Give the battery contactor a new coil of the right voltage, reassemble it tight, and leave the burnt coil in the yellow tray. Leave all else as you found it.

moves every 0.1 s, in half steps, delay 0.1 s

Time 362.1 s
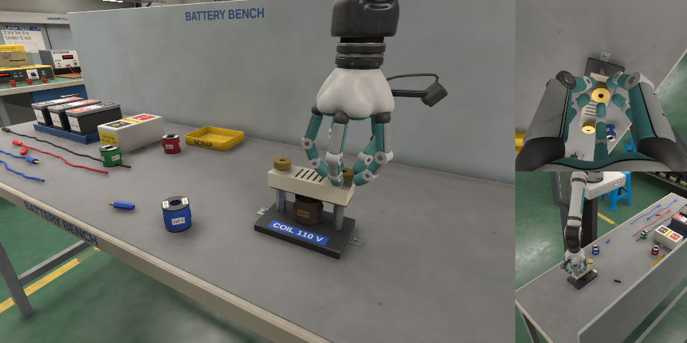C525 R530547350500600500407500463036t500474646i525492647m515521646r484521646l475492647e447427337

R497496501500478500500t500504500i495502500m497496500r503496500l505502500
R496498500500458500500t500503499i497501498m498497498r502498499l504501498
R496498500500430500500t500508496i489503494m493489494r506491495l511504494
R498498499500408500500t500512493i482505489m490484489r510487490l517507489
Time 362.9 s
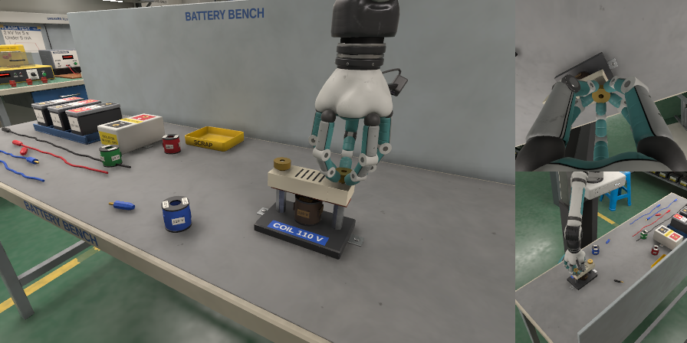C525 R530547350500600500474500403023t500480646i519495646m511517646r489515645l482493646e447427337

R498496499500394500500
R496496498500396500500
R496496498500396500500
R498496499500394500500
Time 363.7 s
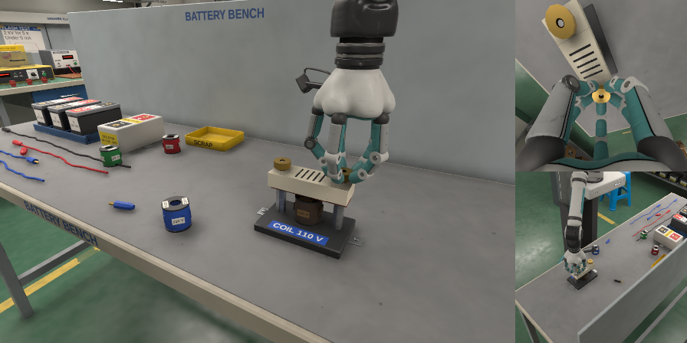C525 R530547350500600500598500478023t500481646i518495646m511517646r489516645l482493646e447426337

R496496500500396500500
R497496501500394500500
R497496501500394500500
R496496500500394500500
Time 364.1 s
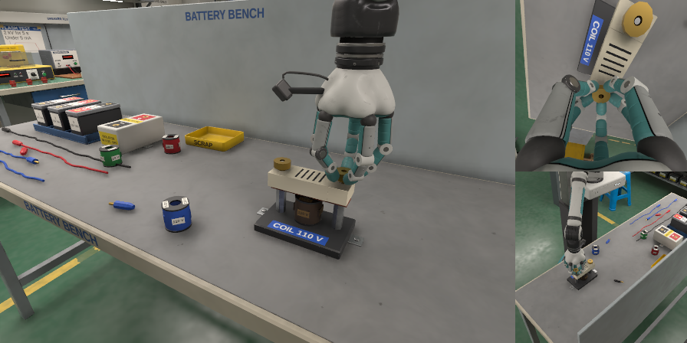C525 R530547350500600500584500555023t500481646i518495646m512516646r489516645l482493646e447426337

R496496498500394500500
R496496498500396500500
R496496500500396500500
R496498500500394500500i480504488l518510488
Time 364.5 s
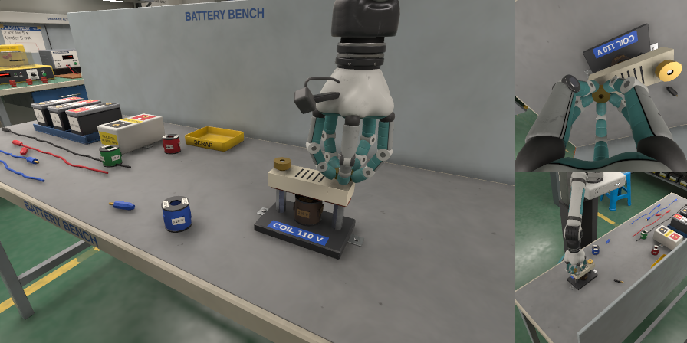C525 R530547350500600500518500598023t500481646i518495646m512516646r489516645l482493646e447426337

R496498500500394500500
R496496500500394500500
R496498500501394498500
R496498498501394498500
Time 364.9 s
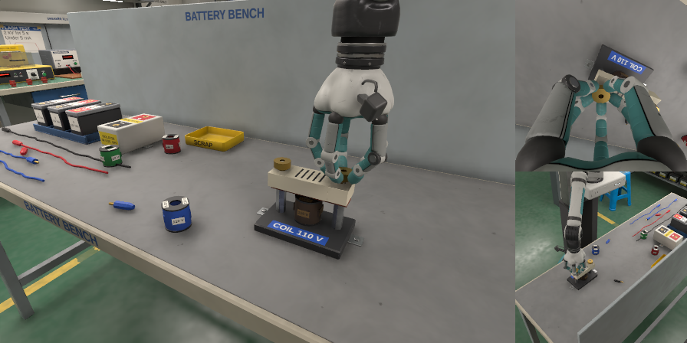C525 R530547350500600500442500581023t500481646i518494646m512516646r489516645l482493646e447427337

R496498498500396500500i480504488r509486491
R497498501500402500500
R496498500500438500500
hold
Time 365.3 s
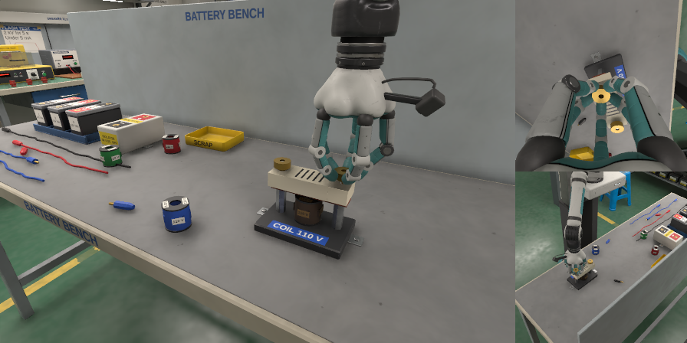C525 R530547350500600500401500517023t500481646i518494646m512516646r489516645l482494646e447427337

hold
hold
Rt500507497i489502495m494490495r505493496l509505495
R496498498500504500500t500501500i499500500m500499500r500499500l501500500
Rt500499500i501500500m500501500r500501500l499500500
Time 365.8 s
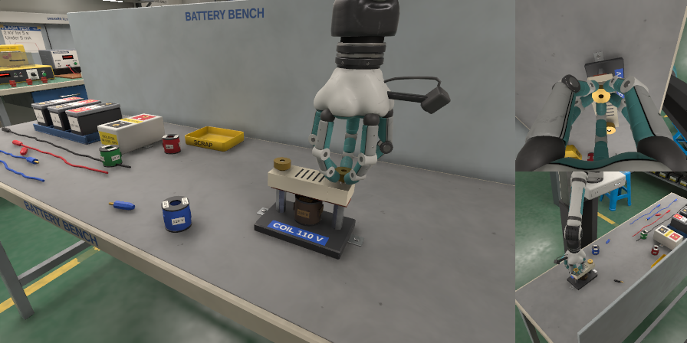C525 R530547350500600500400500507023t500480646i518494646m512516646r489516645l481493646e447426337

R498498499500510500500m500501500r500501500
R498498499500538500500t500500499i500500499m500500499r500501499l500500499
R498498499500566500500t500499499i501500499m501501499r499500499l499500499
R498498499500586500500t500495500i505499500m503504500r496503500l495498500
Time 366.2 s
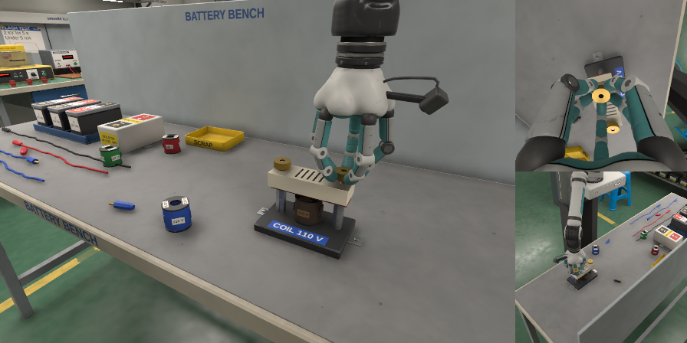C525 R530547350500600500402500521027t500478646i520494646m513518647r488518646l480493646e447427337

R497498501500598500500t500493500i508498500m504505500r494506500l493498500
R497498501500602500500i506498501r494506501
R498498499498602499500t500498500r498503501
R498496499498602499500l499500501
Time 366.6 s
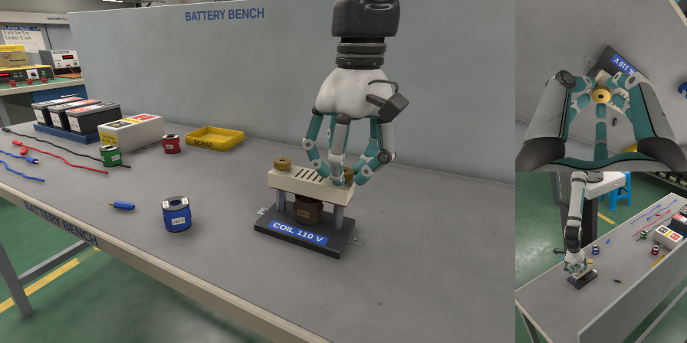C525 R530547350499600500440499580039t500472646i526492646m516522646r483523646l474491646e447427337

R497496501501604498500
R496496500501604498500
R496498498500602500500
R498498499500602500500
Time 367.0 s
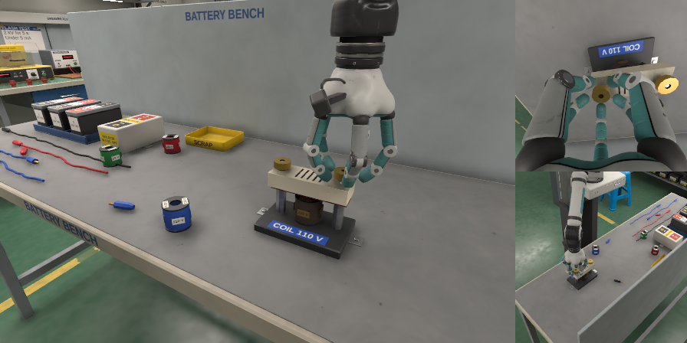C525 R530547350500600500515500599041t500472646i527491647m517523646r483523646l473491647e447426337

R498498499500604500500
R497498501500604500500
R497498501500602500500
R498496499500602500500
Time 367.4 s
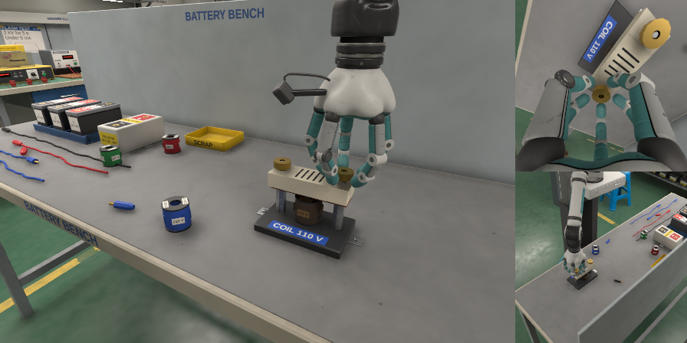C525 R530547350500600500581500559041t500472646i527491647m517523646r483523646l473491647e447427337

R496496498500602500500
R496498498500602500500
R498498499500604500500
R498498499501604498500
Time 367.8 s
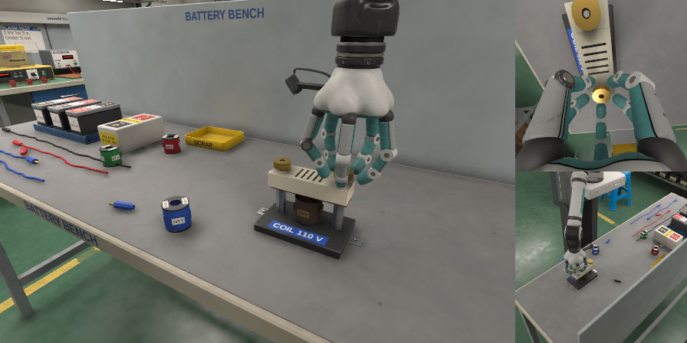C525 R530547350500600500599500485041t500472646i527491647m517523646r483523646l473491647e447427337

R497498501501602498500
R496496500500602500500
R497496501500602500500
R498498499500602500500
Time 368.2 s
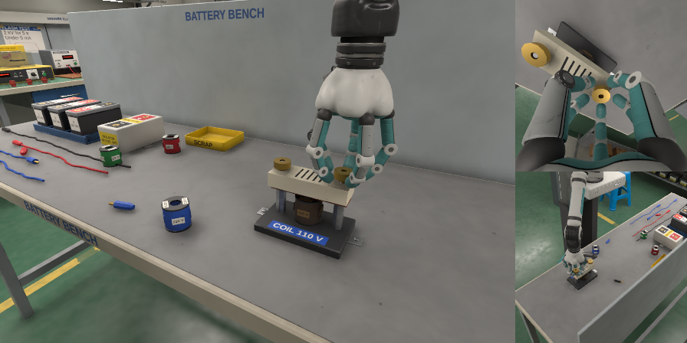C525 R530547350500600500559500419041t500472646i527491647m517523646r483523646l473491647e447427337

R498498499500604500500
R496498498500604500500
R496498500500602500500
R497498501500602500500
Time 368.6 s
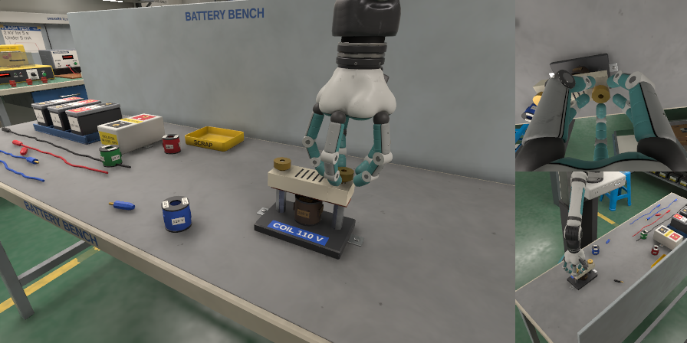C525 R530547350499600500484500401041t500472646i527491647m517523646r483523646l473491647e447427337

R498496499498602499500
R498496499498602499500
R497498501500596500500
R497498501500560500500
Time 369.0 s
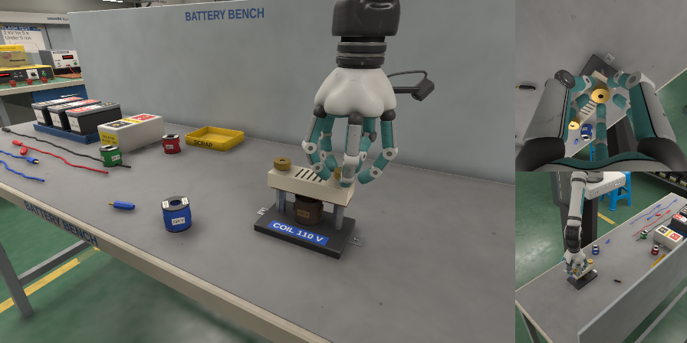C525 R531547350500600500419500441041t500472646i527491647m517523646r483523646l473491647e447427337

hold
hold
R496498498501500498500
hold
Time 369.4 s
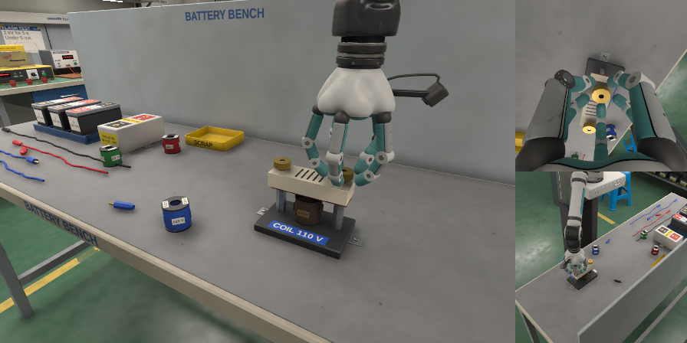C525 R531547350499600500407499464041t500472646i527491647m517523646r483523646l473491647e447427337

R496496498500500500500
R497498501
R497498501t500501500i498500500m499499500r501499500l502501500
R498498499500498500500t500504500i495502500m497497500r503496500l505502500
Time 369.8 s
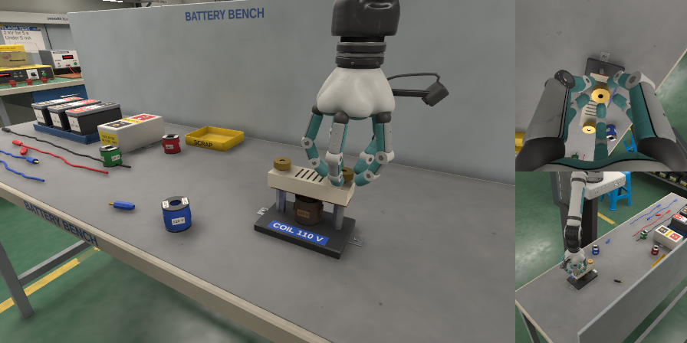C525 R530547350500600500407500464041t500472646i527491647m517523646r483523646l473491647e447427337

R498496499500496500500t500508500m495494500r505494500l505502499
R497498501500496500500t500505500i495502499m498497500r503496500l506502499
R497498501500492500500t500504500i494501500m498496500r503496500l505502500
R496498498500478500500t500504500i495501500m498496500r503496500l504501500
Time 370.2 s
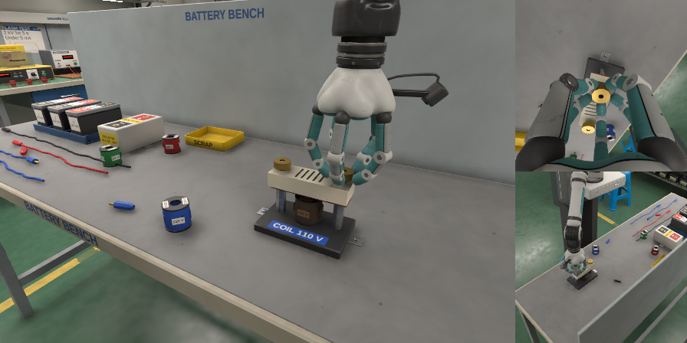C525 R531547350500600500407500462029t500478646i522493647m513519646r487519647l478493646e447427337

R496496498500460500500t500499500m497496500r501498500l503501500
R496496498501432498500t500505497i493502496m496495496r504494496l507502496
R497496501501408498500t500511494i486505491m492489492r509488491l515506491
R497496501500398500500t500516491i481506487m489484488r512484487l520508487
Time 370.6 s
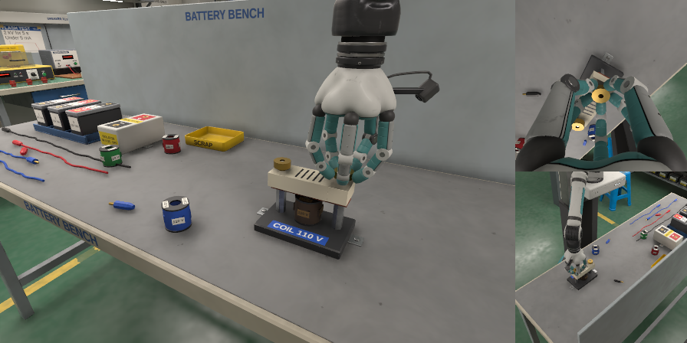C525 R530547350500600500424500435026t500478647i519494647m512517647r488517647l481493647e447426337

R498494499500396500500t500514492m490484489r512485489
R498492499500396500500i482505489l518508489
R496492498500396500500t500513493m491484490r511485490
R498492499500396500500
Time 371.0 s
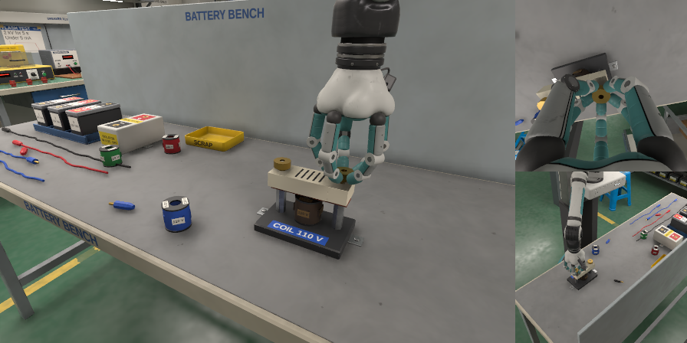C525 R530547350500600500492500400023t500480645i518495646m511517645r489516645l482493646e447427337

R498490499501396498500i482504489
R498490499501396498500
R498490499500396500500
R498490499500396500500
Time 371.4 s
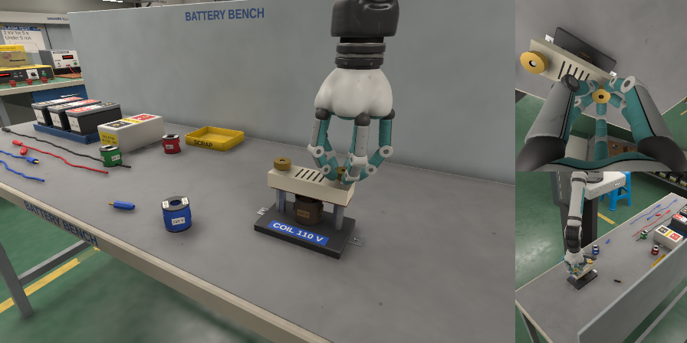C525 R530547350500600500566500425023t500480646i518494646m511516646r489516646l482494646e447426337

R498490499500396500500
R496490498500396500500m492484490r510484490
R496496500500396500500
R497498501500396500500
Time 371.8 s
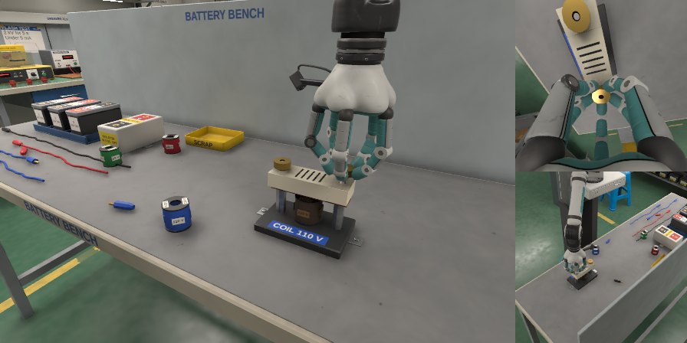C525 R530546350500600500600500494023t500480645i518494645m512516645r489517646l482494646e447426337

R497498501500404500500i483506490r509483490
R496498500500440500500
hold
hold
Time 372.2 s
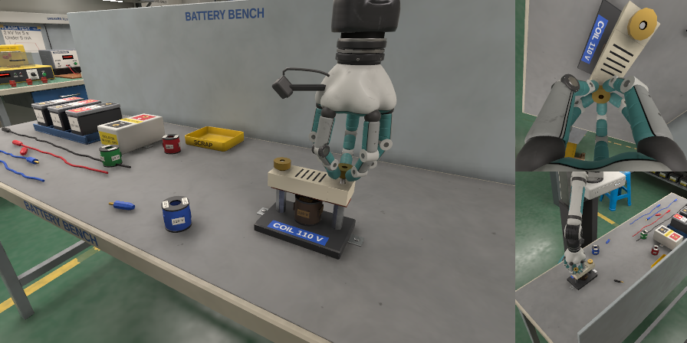C525 R530546350500600500583500556023t500480646i518493646m512516645r490517646l482495646e447426337

R498496499500500500500m490485490r508483489l518506489
hold
hold
R496484500
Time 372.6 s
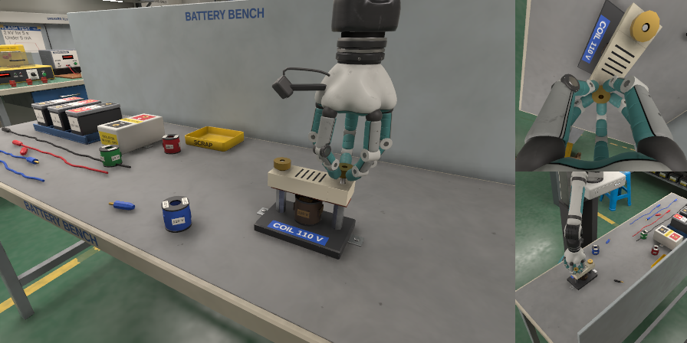C525 R530546350500600500582500557023t500480646i518494646m512516645r489516646l482494646e447426337

R496470503500502500500
R501468516500512500500
R502478535500526500500i483507490m492484490r507482490
R505496561500542500500
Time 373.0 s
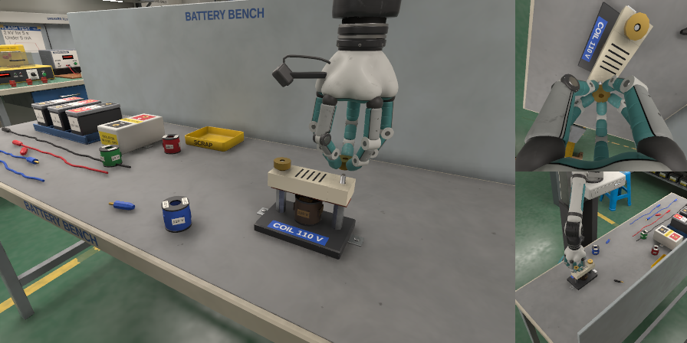C525 R531541351500600500584500554023t500480646i518493645m511516645r489516645l482494646e445424338

R508516581500556500500t500508496i486506491m491486490r507493494l516504490
R508534590500564500500m491486490r503500499
R508544590500566500500
R508556585501566498500
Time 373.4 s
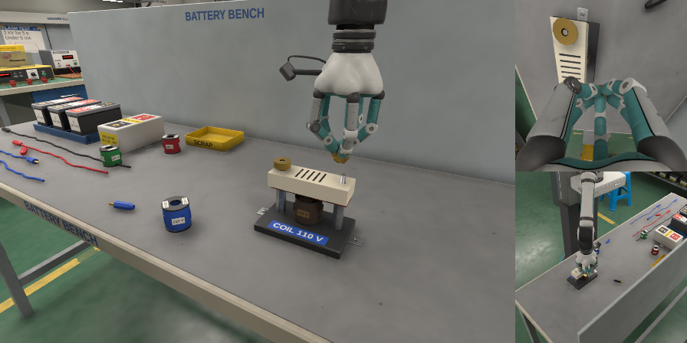C525 R533545368499600500599501517006t500488642i513496643m509516645r498502636l483497645e448430346

R506566575501564498500l518503489
R505576561501562498500
R504580545501558498500
R501570525501540498500
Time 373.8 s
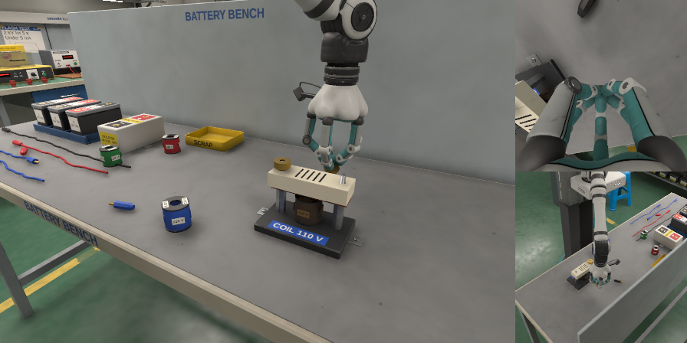C525 R535559385499600499595500469006t500488642i513496643m508516645r498502637l482497645e451446355

R498554508501522498500
R497534501
R498520499
R498522499
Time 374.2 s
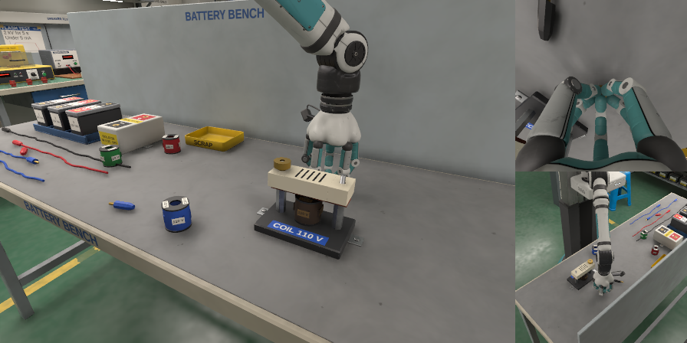C525 R535570388500600500586500450006t500488642i512496643m508516645r498502637l482497645e453455357

hold
R496522498
hold
R496520498i489504493m493486491r500501501l518503491
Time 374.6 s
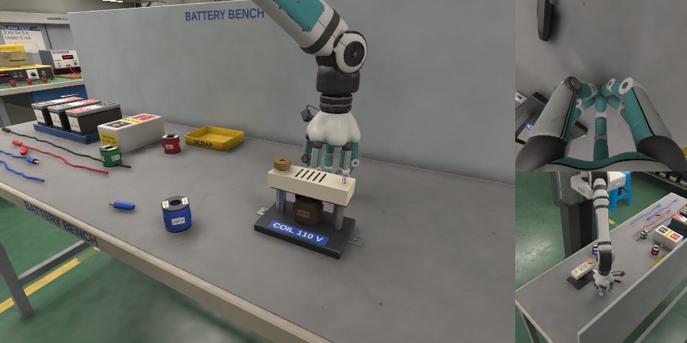C525 R535570388501600499586499450006t500488642i512496643m508516644r498502637l482497645e453456357

R496510498t500497500i497501497m498493495r495507504l510500495
R496500498t500483503i513496502m508506500r486520508l493495500
R497496496t500475505i524493504m514515503r480527509l482492502
Rt500477504i525493504m515518504r484523506l479492503
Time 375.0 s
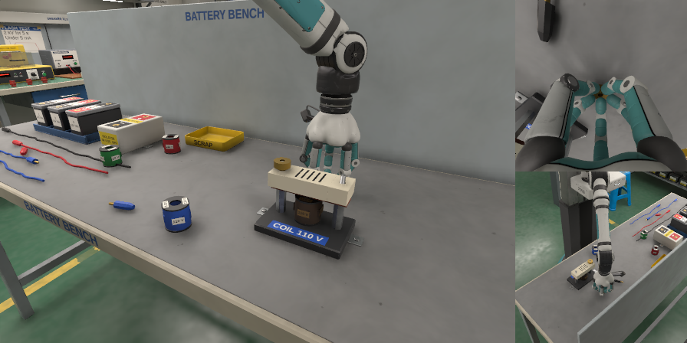C525 R535571389500600499586500450023t500478644i518494643m511517643r490513642l481494644e453456357

R497490496t500488502i516495502m509512502r490514503l485495502
R496486498500502500500
R496474498500510500500t500499500i502499500l498499500
R495460497500522500500
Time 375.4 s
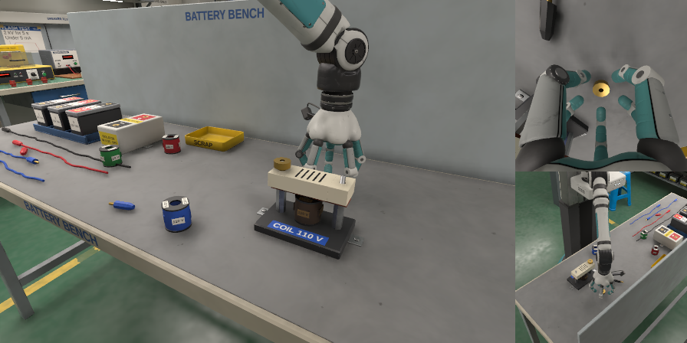C525 R535569388500600500586500448062t500461647i538488646m523531646r477531647l462488647e453454357

R486442488500550500500
R476432481500578500500
R465426471500594500500
R458428460500600500500
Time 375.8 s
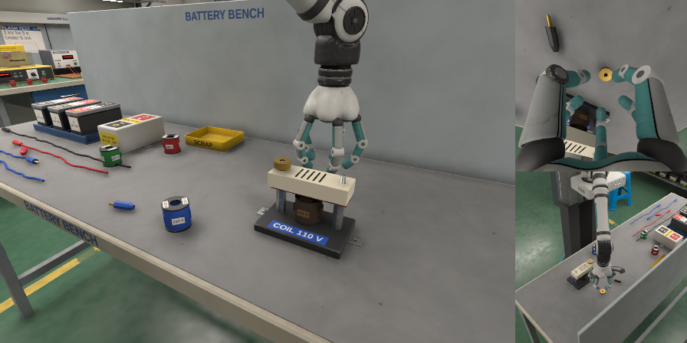C525 R531556385500600500554500416062t500460647i538488646m523532646r477532647l462488647e450443355

R450432454500600500500
R444438451500600500500
R443446448500602500500
R442456447499602502500
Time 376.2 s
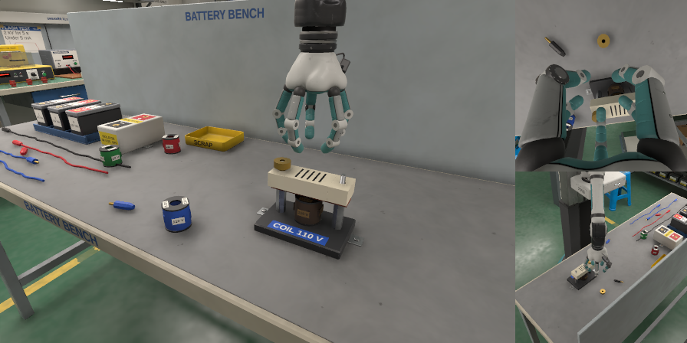C525 R521542375501600500481500402063t500460647i538488646m523532646r477532647l462488647e442423350

R444470451499600502500
R450484456500594500500
R465502468500574500500
R481516481499548502500
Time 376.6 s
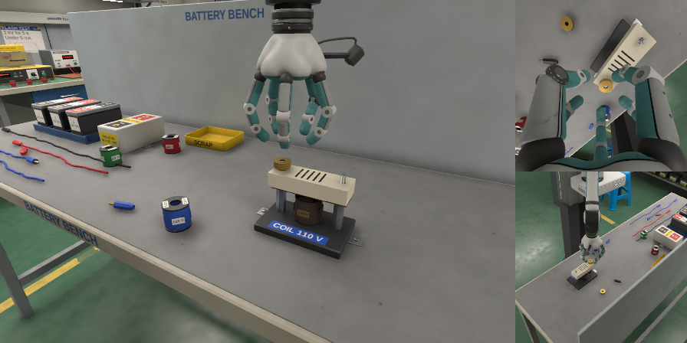C525 R509537365501600500420501440063t500460647i538488646m523532646r477532647l462488647e433410344

R490514493499524502500
R496506498
hold
hold
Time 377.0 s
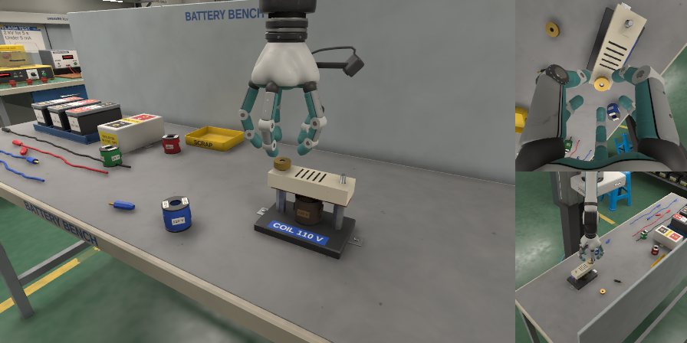C525 R508540363500600500411500454063t500460647i538488646m523532646r477532647l462488647e433410343

hold
R498512499t500504500i497501500m498498500r503497500l503501500
R499524497t500507500i494502500m496495500r505494500l507502500
R499530497t500510500i491503500m494492500r506491500l510503500
R498528499t500511500i490504500m494491500r507491500l511504500
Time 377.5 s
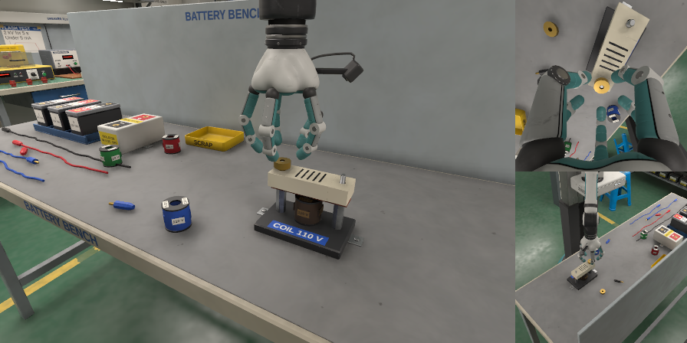C525 R508542363500600500412500453057t500464647i535488646m522530646r479529647l465488647e435412343

R498522499t500511500i489504500m493491500r507490500l511504500
R496514498t500511500i489504500m493490500r507491500l511504500
R496506498t500506500i490503500m497496500r504495499l506502500
Rt500504500i495501500m497496500r503496499l505502500
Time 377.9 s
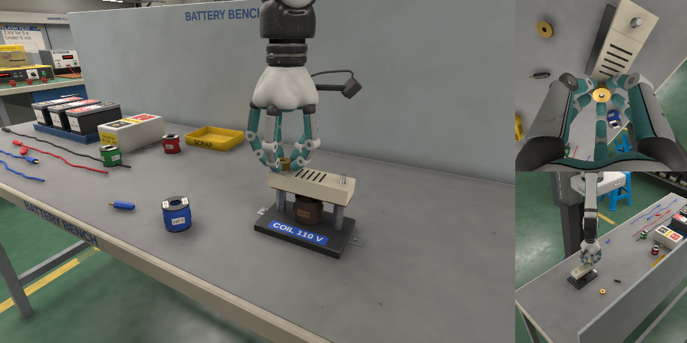C525 R508548363500600500412500453030t500478647i524493647m514520647r487519647l477493647e437414344

Rt500504498i497501498m497496498r503495498l505502498
Rt500509496i490503494m493490494r507489494l512504494
Rt500510494i488504493m492488492r509488492l514504492
Rt500509495i489503494m492490493r508489493l512504493
hold
Rt500510495i488504494m491489493r508488493l513505493
R498498499500496500500i487504493r509488492l513506492
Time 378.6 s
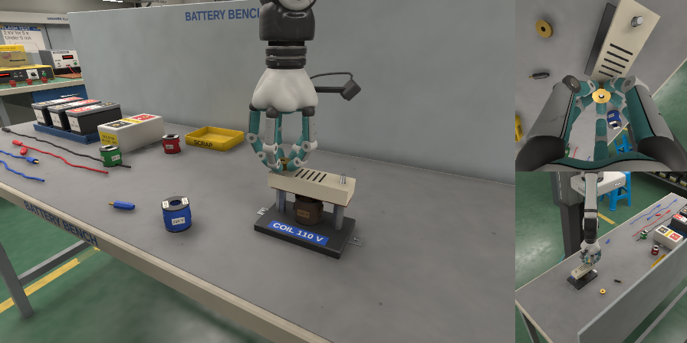C525 R508548363500600500412500453023t500481646i519494646m512517646r489516647l482493646e437415344

R498498499500482500500
R498498499500464500500
R498498499500436500500
R498498499502412501500
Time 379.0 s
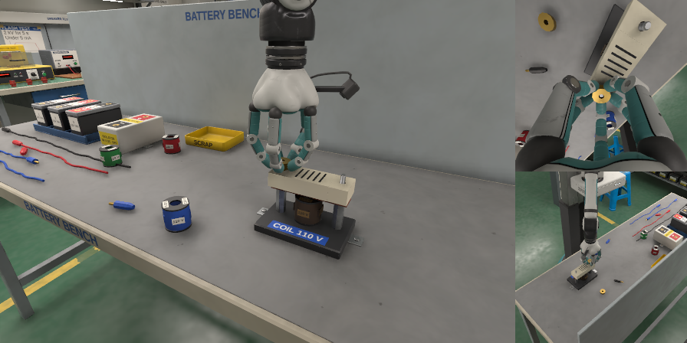C525 R508548363500600500419500441023t500481646i519494646m512517646r489515647l482493646e437415344

R498496499502402501500t500511494i486503493m490487492r510487491l514506492
R498496499501400498500t500513493i483504491m488485490r512484489l517507490
R498498499501398498500t500515492i481505489m487483488r513483487l519508488
R498496499500398500500
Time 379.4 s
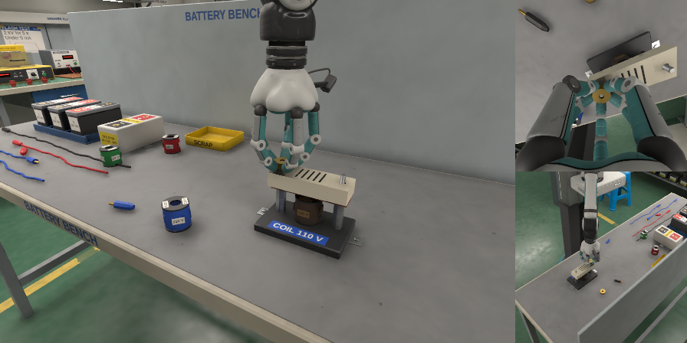C525 R508548363500600500477500403023t500481646i519494646m512516646r489515647l482493646e437415344

R498496499500398500500
R499496502500398500500
R498496499500400500500
R498496499500400500500
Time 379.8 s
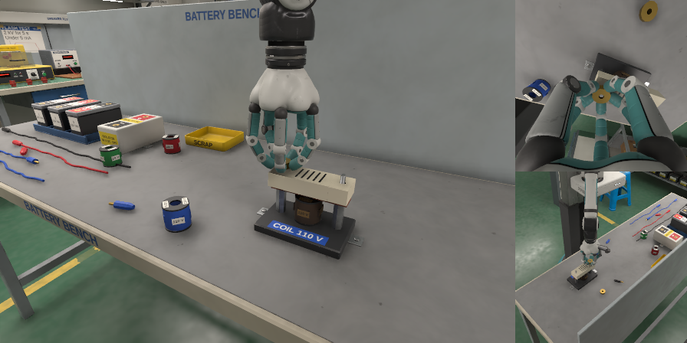C525 R508548363500600500552500415023t500481646i519495646m512516646r489515646l482493646e437415344

R500496500500398500500
R499496502500398500500
R497496501500398500500i482504489l519509488
R497496501500398500500
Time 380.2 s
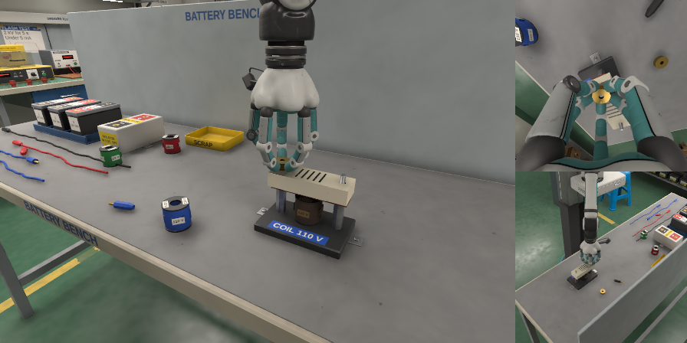C525 R508548363500600499597500475023t500481646i519495646m512516646r489515646l482493646e437415344

R499496502500400500500
R499496502502400501500
R497496501500398500500
R497496501500398500500
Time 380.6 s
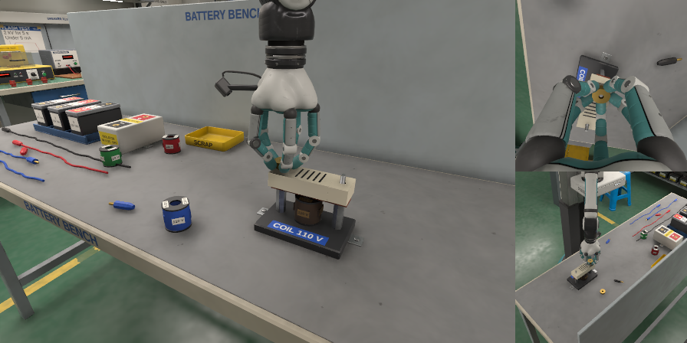C525 R508548363500600500587500550023t500481646i518495645m512516646r489515646l482493646e437415344

R497496501500398500500i482503490m487484489l518510488
R497496501500398500500
R497496501500398500500
R497496501500400500500
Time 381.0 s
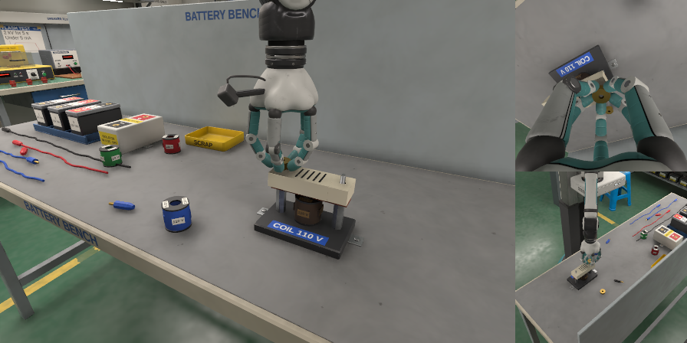C525 R508548363500600500526500596023t500481646i518494646m512516646r489515646l481494646e437414344

R497496501500400500500
R497496501500398500500
R497496501500398500500
R497496501500398500500
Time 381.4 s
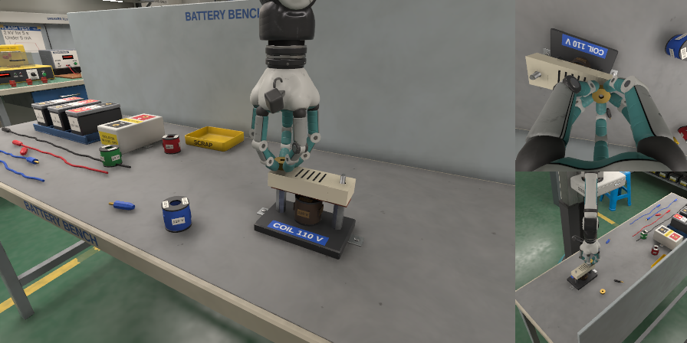C525 R508548363500600500452500588023t500481646i519494646m512516646r489515646l482494646e437414344

R497496501500400500500
R497496501500400500500
R497496501502398501500m486485488r513483488
R497496501502424501500
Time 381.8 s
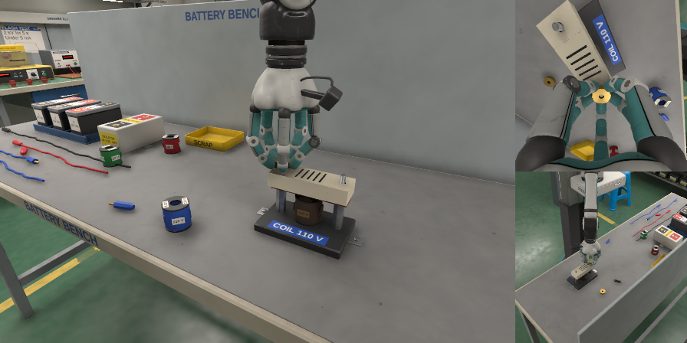C525 R508548363500600500404500529023t500481646i519494646m512516646r489515646l482494646e437414344

R497496501501468498500
hold
R497496501500500500500
hold
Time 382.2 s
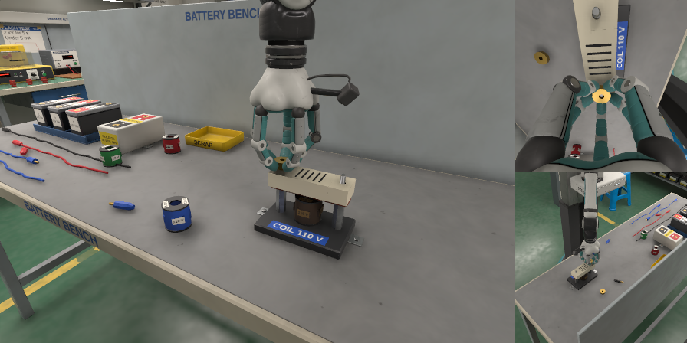C525 R508548363500600500400500495023t500481646i519494646m512516646r489516646l482494646e437414344

Rt500514492i483503490r512484488l517509489
Rt500507497i491502496m493493495r506492495l508505496
R498496499500504500500t500499500i499500500m500499500r500499500l500500501
R498496499500506500500i501500500m500501500r500501500l499500500
R496498498501506498500
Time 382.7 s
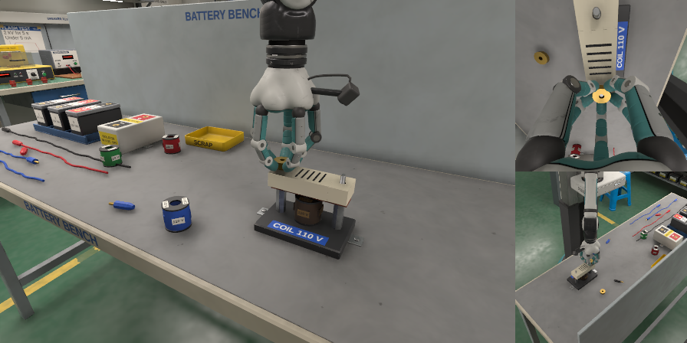C525 R508548363500600500400500496025t500480647i520494646m513517646r489516647l481494647e437415344

R496498498501524498500t500500499i500500499m500500499r500500499l499500499
R496498498500556500500t500499499i501499499m500501499r499501499
R498498499500580500500t500495500i505498500m503504500r496504500l495498500
R498498499500594500500t500492500i508497500m504506500r494507500l494498500
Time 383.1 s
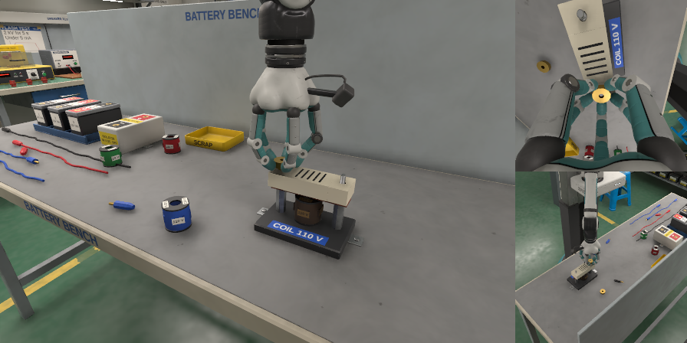C525 R508548363500600500402500518028t500478646i521493646m514518646r488518646l480494646e437414344

R498498499500602500500i506498500m503504500r495505500
R498498499500604500500t500497500i502499500m501502500l497499500
R498498499500602500500r499500500
R498498499500602500500t500501500
